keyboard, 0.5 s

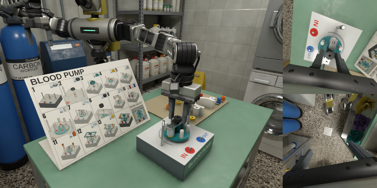R -505 126 918, 0 100 0, 96 0 -29, 110. L 123 301 504, 0 100 0, -79 0 62, 36. Base. Camera 440, 0 40 92, 100 -1 0

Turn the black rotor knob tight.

L> a1 e30 x36
